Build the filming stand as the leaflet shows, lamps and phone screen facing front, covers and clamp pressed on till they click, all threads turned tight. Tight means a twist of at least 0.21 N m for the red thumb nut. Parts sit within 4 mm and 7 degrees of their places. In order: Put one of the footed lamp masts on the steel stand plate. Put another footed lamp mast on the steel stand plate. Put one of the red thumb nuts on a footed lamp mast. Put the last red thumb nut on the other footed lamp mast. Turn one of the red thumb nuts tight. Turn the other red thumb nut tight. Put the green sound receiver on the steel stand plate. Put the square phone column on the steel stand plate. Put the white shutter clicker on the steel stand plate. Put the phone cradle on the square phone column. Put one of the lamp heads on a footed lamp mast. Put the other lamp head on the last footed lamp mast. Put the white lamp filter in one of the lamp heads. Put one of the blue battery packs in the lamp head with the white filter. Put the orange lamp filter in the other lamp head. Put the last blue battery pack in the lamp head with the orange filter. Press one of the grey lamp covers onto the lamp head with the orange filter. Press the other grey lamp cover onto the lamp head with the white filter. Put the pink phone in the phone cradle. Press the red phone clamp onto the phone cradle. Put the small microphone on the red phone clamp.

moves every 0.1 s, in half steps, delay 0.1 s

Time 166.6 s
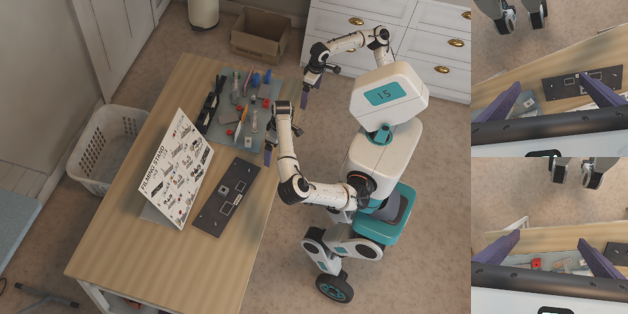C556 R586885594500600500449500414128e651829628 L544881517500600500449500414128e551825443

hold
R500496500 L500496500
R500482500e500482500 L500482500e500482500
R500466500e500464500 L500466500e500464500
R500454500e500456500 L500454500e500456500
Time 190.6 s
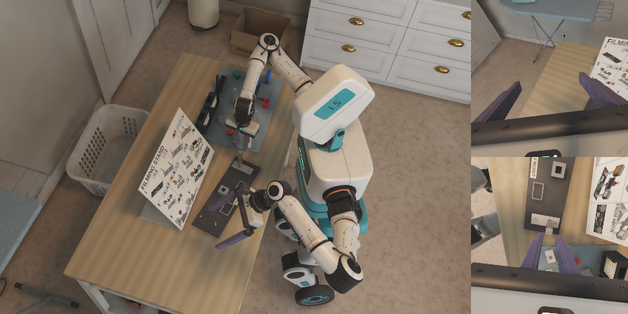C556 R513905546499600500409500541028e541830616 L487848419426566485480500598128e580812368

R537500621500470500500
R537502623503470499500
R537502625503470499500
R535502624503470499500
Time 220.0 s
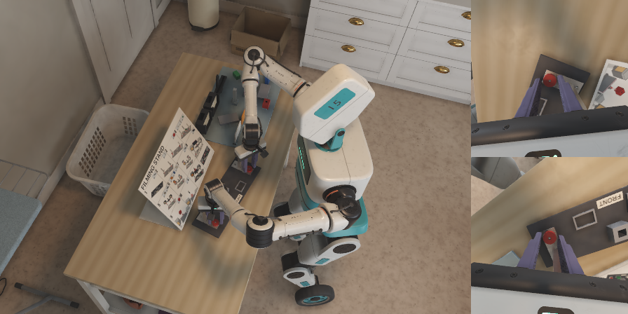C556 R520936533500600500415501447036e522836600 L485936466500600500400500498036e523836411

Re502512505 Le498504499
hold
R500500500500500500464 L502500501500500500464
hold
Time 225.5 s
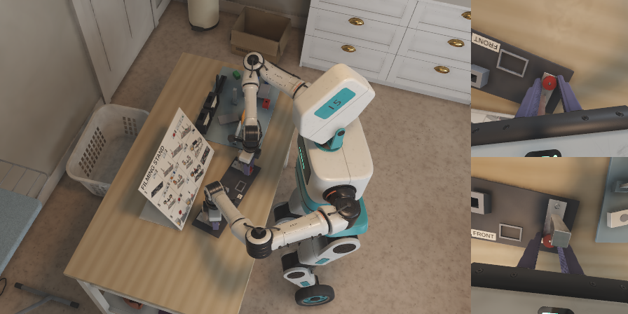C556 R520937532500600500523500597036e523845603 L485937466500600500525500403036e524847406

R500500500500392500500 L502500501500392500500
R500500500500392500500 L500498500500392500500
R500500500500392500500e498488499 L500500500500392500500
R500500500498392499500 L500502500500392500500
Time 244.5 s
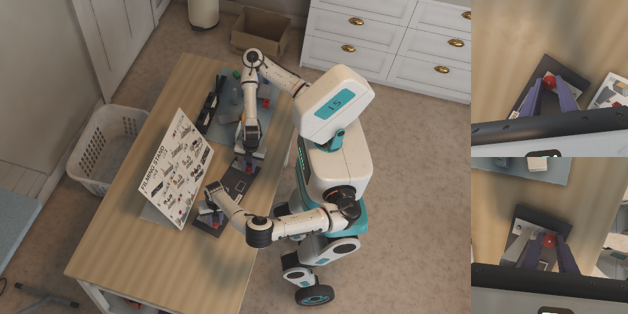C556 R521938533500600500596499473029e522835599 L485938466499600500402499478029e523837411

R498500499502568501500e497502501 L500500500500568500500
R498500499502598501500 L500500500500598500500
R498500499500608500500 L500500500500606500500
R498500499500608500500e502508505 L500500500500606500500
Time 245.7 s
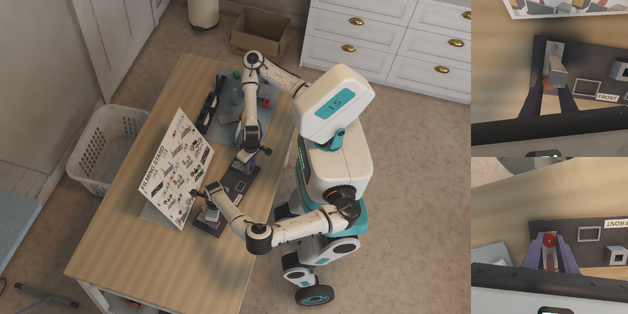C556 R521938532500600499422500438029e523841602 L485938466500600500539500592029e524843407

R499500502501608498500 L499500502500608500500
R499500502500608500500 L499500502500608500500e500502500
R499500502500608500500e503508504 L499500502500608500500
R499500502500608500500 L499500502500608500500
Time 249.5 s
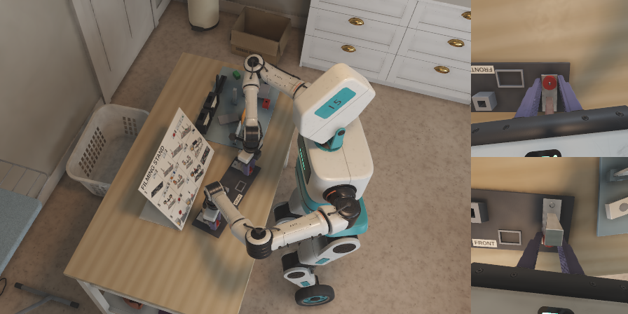C556 R520938533500600500536500593036e524849604 L485938466500600500479500402036e524847406

R500500500500392500500e496484494 L500500500502432501500e502494501
R500500500500394500500 L500500500502432501500
R500498500500392500500e497484496 L500500500501432498500
R500500500498392499500 L500500500501432498500
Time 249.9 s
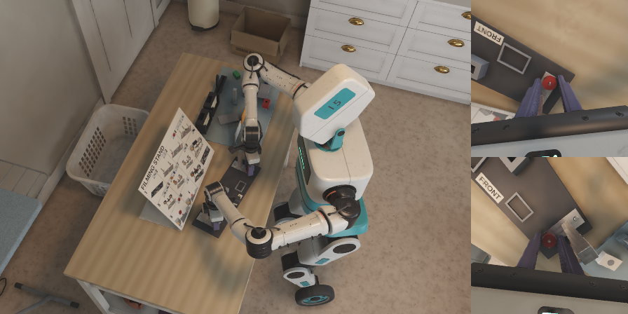C556 R521938533500600500456500590036e523846603 L485938466500600500530500405036e524847406

R500500500500392500500 L500500500500432500500
R500500500500392500500e496484494 L500500500500432500500
R500500500500392500500 L500500500500432500500
R499500502500394500500 L500500500500432500500
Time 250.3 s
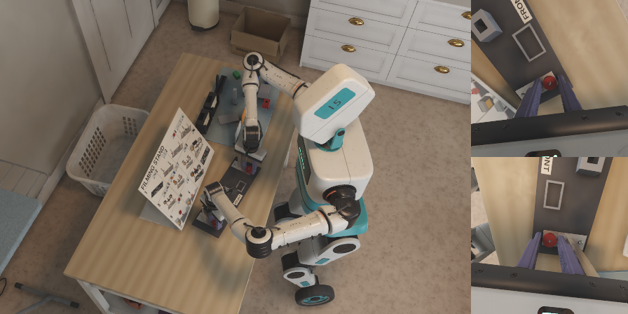C556 R520938533500600500404500528036e523843603 L485938466500600500574500433036e524846407

R500500500500394500500 L500500500500432500500
R500500500500392500500e496486494 L500500500500432500500e500492504
R500500500500392500500 L500500500500432500500
R500500500500392500500 L500498500500432500500
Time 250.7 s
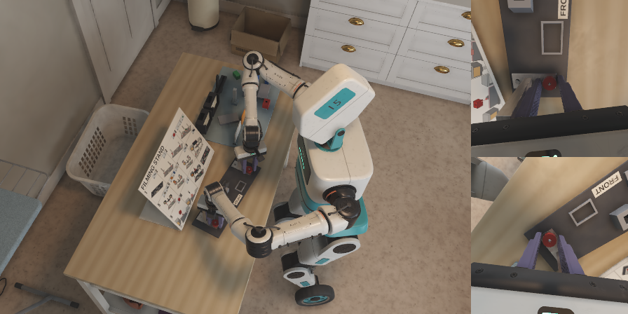C556 R520938533500600500414500449036e523841602 L485938466500600500598500479036e524845407

R500500500500392500500 L502500501500432500500
R500500500500392500500e496484489 L500500500500432500500
R500500500500392500500 L500500500500432500500
R498498499500392500500 L500500500500432500500
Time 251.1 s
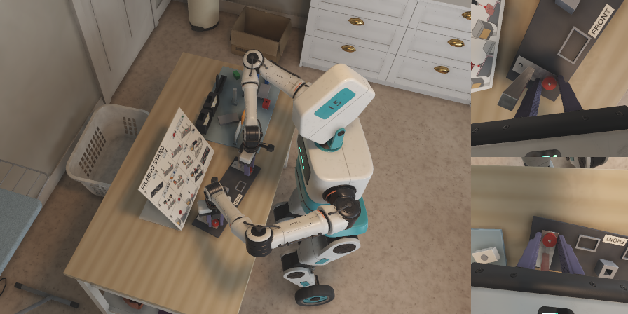C556 R520938533500600500479500402036e522838601 L485938466500600500595500530036e524845407

R500500500501394498500 L500500500500432500500
R500500500500394500500e497486492 L499500502500432500500
R500500500500392500500e499494497 L500500500500432500500e498490504
R500500500500392500500e501510503 L500500500500432500500
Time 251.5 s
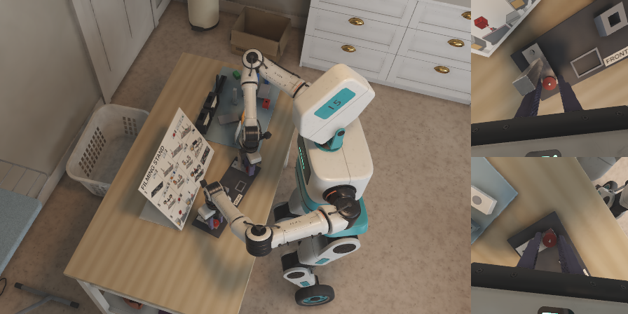C556 R520938532500600500557499418036e522837600 L485938466500600500567500574036e523844408

R500500500500392500500 L500500500500432500500
R499500502500416500500 L500500500500448500500
R500500500499460502500 L500500500500476500500
L500500500500494500500
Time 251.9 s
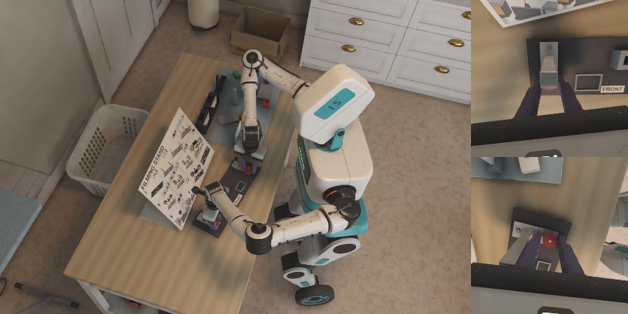C556 R520938533501600500596499472036e522838600 L485938466500600500530500595036e523843408

hold
R500500500501500498464 L500500500500500500464
hold
hold
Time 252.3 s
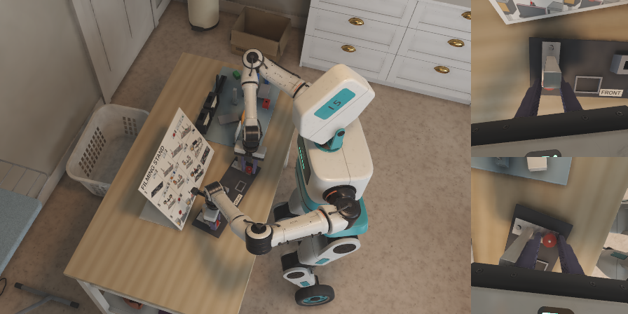C556 R520938533501600500596499473033e522838600 L485938466500600500529500596036e523843408

hold
hold
hold
R500500500501526503500 L500500500500514500500
R500500500502568501500 L500500500500536500500
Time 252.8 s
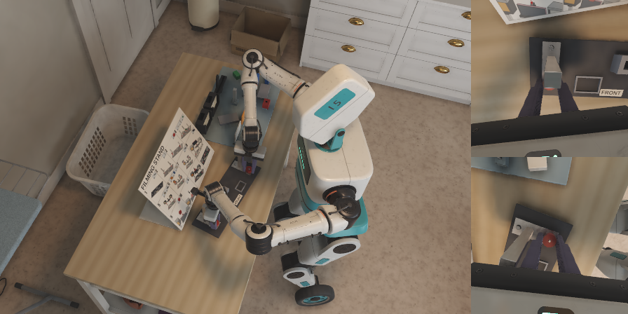C556 R521938533501600500596499471028e522838600 L485938466500600500531500595029e523843408

R500500500500596500500 L500500500500552500500
R500500500500606500500e502504505 L500500500500556500500
R500500500500606500500 L500500500500556500500
R500500500500606500500 L500500500500556500500
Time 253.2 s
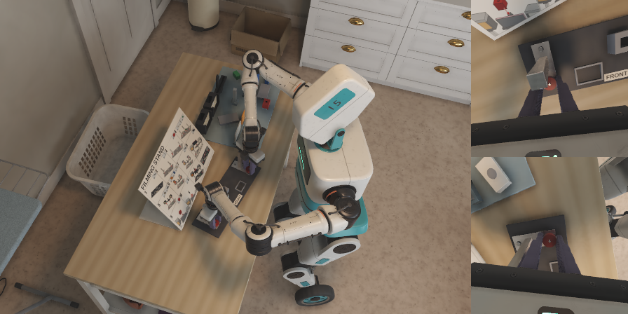C556 R521938533500600500553500415028e522840601 L485938466500600500564500577029e523844408

R500500500500608500500 L500500500500556500500
R500500500500606500500 L500500500500556500500
R500500500500606500500e501504503 L500500500500556500500
R500500500500606500500 L500500500500556500500
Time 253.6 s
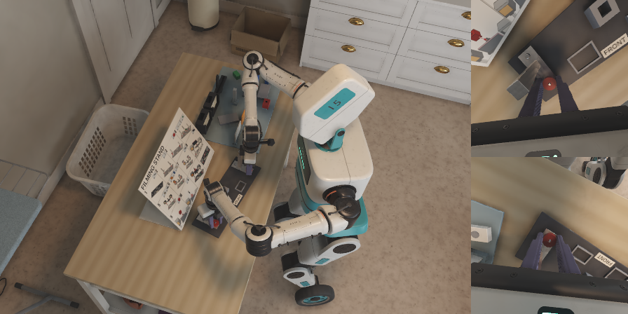C556 R521938533500600500475500403028e523843602 L485938466500600500590500543029e523845407

R500500500500606500500 L500500500500556500500
R500500500500608500500 L500500500500556500500
R500500500501608498500e502508505 L500500500500556500500
R500500500501606498500 L500500500500556500500
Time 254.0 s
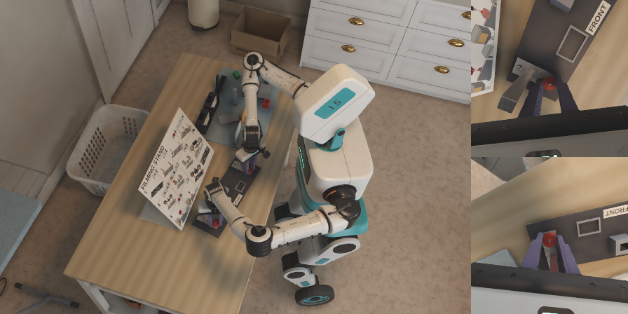C556 R521938532500600500412500452028e523845603 L485938466500600500600500501029e524846407

R500500500500606500500 L500500500500556500500e499498502
R500500500500606500500 L500500500500556500500
R500500500500606500500 L500500500500556500500
R500500500500608500500e503506504 L500500500500554500500
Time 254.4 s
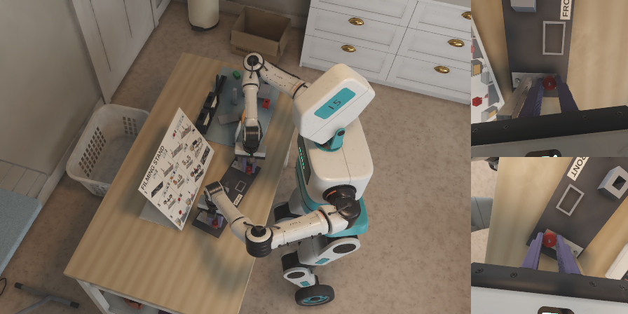C556 R520938533500600500405500531028e524848604 L485938466500600500591500459029e524846407

R500500500500608500500 L500500500500554500500
R500500500500606500500 L500500500500556500500
R500500500500606500500 L500500500500556500500
R500500500500606500500e503510504 L500500500500556500500
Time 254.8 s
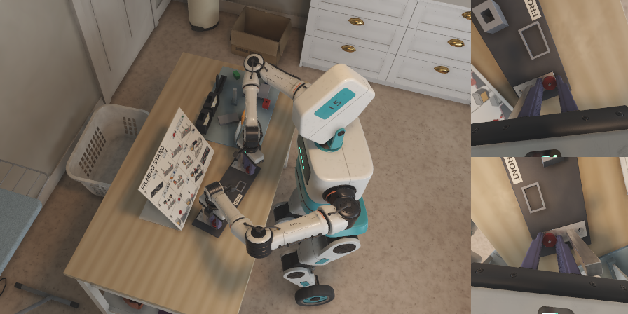C556 R520938533500600500457500590028e525851605 L485938466500600500567500425029e524847407

R500500500500596500500 L500500500500556500500
R500500500500576500500 L500500500500556500500
R500500500500560500500 L500500500500556500500
R500500500500556500500e500500500 L500500500500556500500e500496500
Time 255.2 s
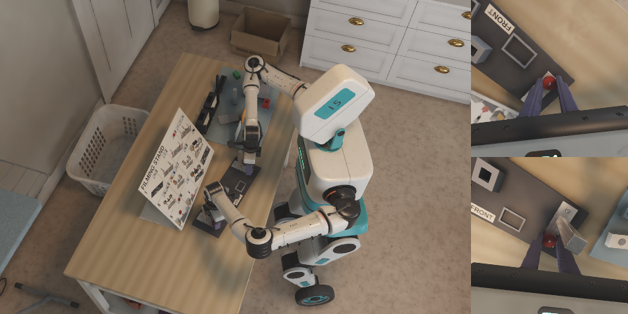C556 R520938533500600500521500598028e525853605 L485938466500600500530500405029e524847406

R500500500500558500500 L500500500500556500500
R500500500500558500500 L500500500500558500500
R500500500500558500500 L499500502500558500500
R500500500500558500500 L500500500500558500500
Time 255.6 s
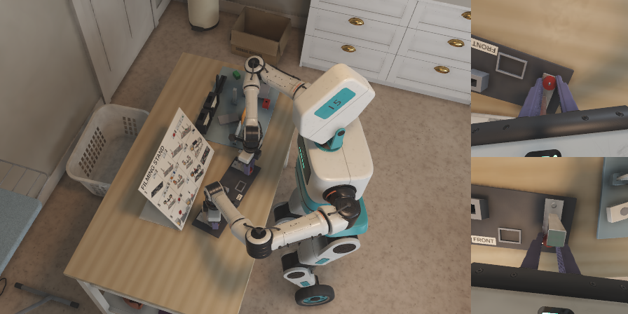C556 R521938533500600500558500581029e525853605 L485938466500600500489500401028e524847406

R500500500500546500500 L500500500500546500500
R499500502500524500500 L500500500500524500500
hold
R500500500
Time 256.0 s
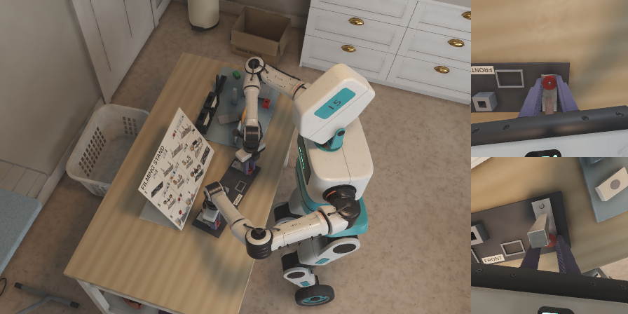C556 R520938533500600500577500564029e526854606 L485938466500600500465500406029e524848406

hold
R500500500500502500510 L500500500500502500510
R500500500500502500509
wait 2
R500488500 L500490500500502500500
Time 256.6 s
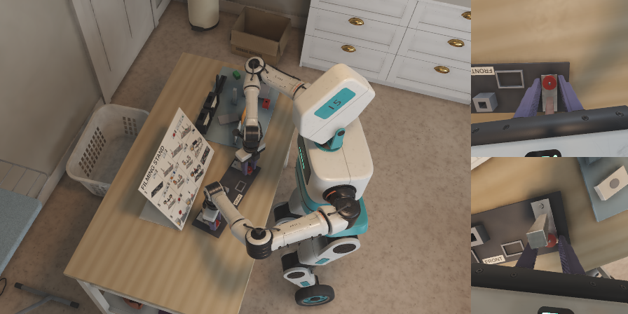C556 R520938533500600500578500563039e526854606 L485938466500600500464500407039e524848406

R500468500e500480500 L500468500
R500444500e501468503 L504452493501490498500
R502420501e504458506 L509448478502474496500e504486488
R502400505 L512450461503458495500e521470461
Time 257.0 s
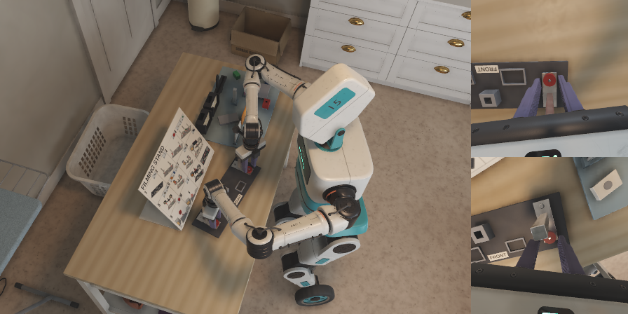C556 R521929533500600500578500563038e526848607 L485931465501600500469500405039e525844403

R501388512 L517452452505448494500e527466453
R504400538503500499497 L518454449505442494500e530474452
R509428576504502500500 L516452450504442491500
R513464605 L515452452504442491500
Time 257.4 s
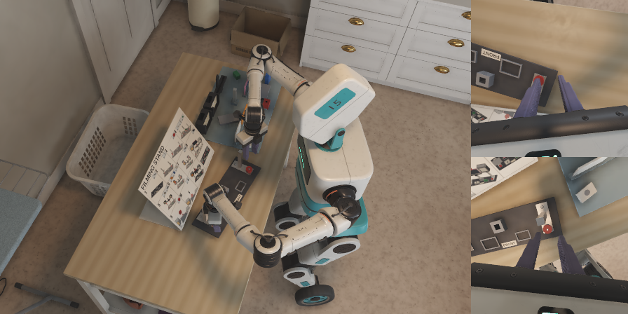C556 R521907539499600500578500563036e536840615 L489920454504600505509504400039e532837392

R513494618504502502500 L518452451504442491500
R513512622505504503500 L518452451504442491500
R514518625505504503500 L516452450504442491500
R512518626505502503500 L516454450504442493500e542480465
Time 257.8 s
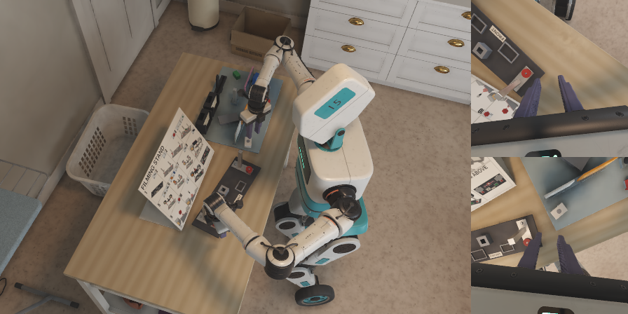C556 R525906564497600502579501561035e566846630 L492909444507599511552506415039e541834382

R510518625507502504500 L516454450504442493500e546480465
R505518625508504502500 L514452449504442491500e549486464
R500516627506504501500e599524498 L514454449505442494500e550486467
R494518626505504503500e582520491 L511454450504442495500e554488467
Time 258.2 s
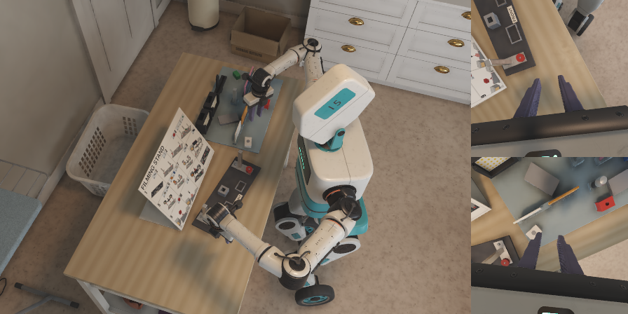C556 R527909591495600505581501559035e592853632 L495899432506598518584505446039e552830373

R489518626507504504500e558512491 L513452451506442496500
R484518628507502504500e538504492 L511452450506442496500
R476518626507502504500e522504495 L512454448508442497500
R472518625507504504500e503498499 L510452447507442499500
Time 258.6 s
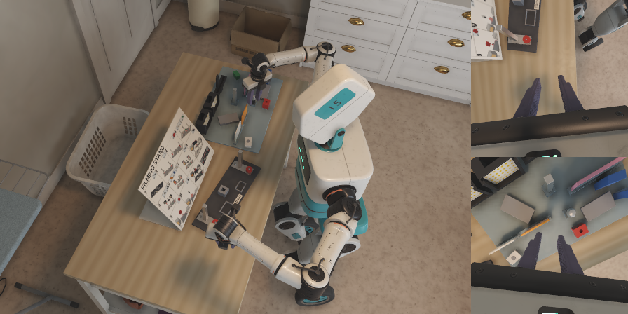C556 R524913618493599508582501558035e602855630 L498888421499597524599504488039e565829366

R467516622507504504500e487494503 L510452447506442501500
R462516622507502504500e478496505 L509454449505442503500
R458516622507502504500e463494507 L509452449506442505500
R456518621507504504500e454492507 L510452447507442504500
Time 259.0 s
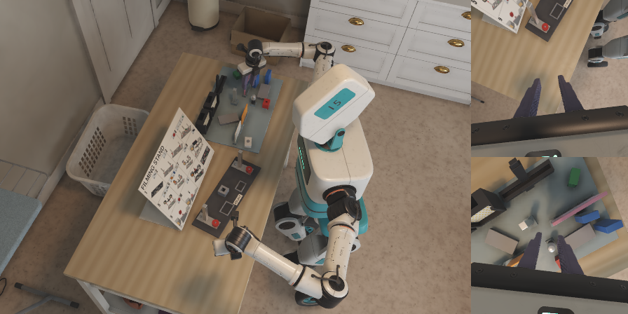C556 R517916644491599511583501556035e596853631 L500878410485596526594506533039e578831361

R457518619507504504500e448492506 L509452444507442504500
R459522616507502504500 L507452445506442505500
R463534607507502504500 L509454444506442505500
R473544582 L511452445506442505500
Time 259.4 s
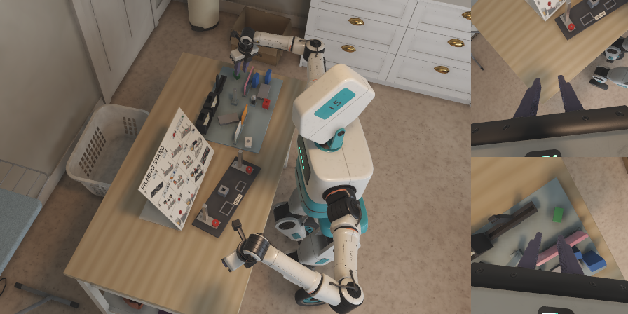C556 R508921669490599514584501554035e583851632 L502867397471593521570506571039e587834359

R486548547506502501500 L512452444507442504500
R495540520 L512454444507442504500
L511456445506444505500
R501504503 L510460453505452504500
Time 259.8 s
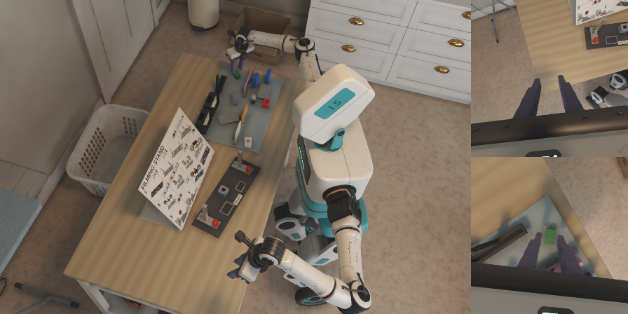C556 R506929678489598516585500553035e578851632 L504856385460591512533502594039e591836358

L506470465504464502500
L503482479502480501500
L502494492500492500500
hold
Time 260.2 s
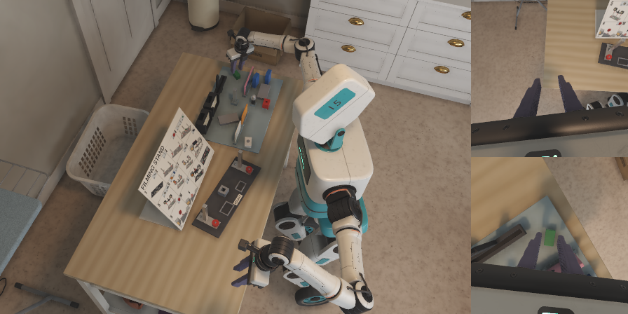C556 R506929678489598517585500553035e579851632 L505851378457590504510500599039e592836358

hold
hold
hold
R503520499
R503538499
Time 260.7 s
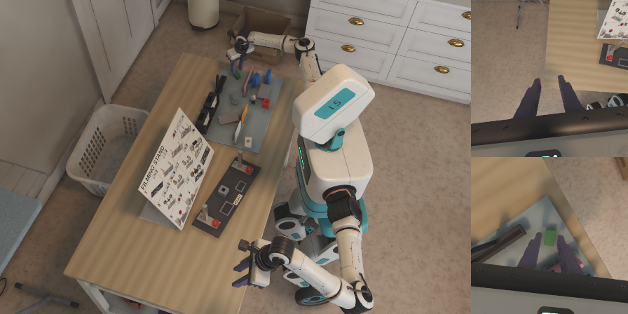C556 R506931678489598517585500553035e578851632 L505851378457590504510500600039e592836358

R502542501
R500536500500500500465
R500522500
hold
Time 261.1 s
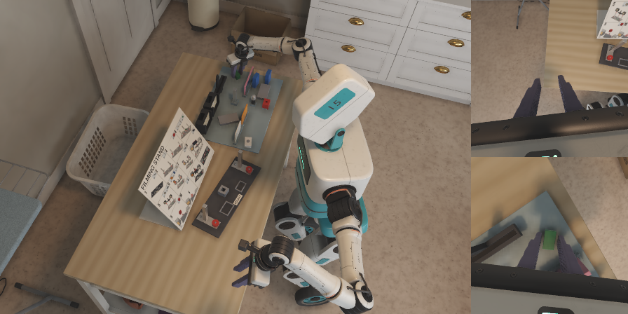C556 R506939678490598517585500553035e576851632 L505851378457590504510500600039e592836358

hold
hold
hold
R500496500
R500474500
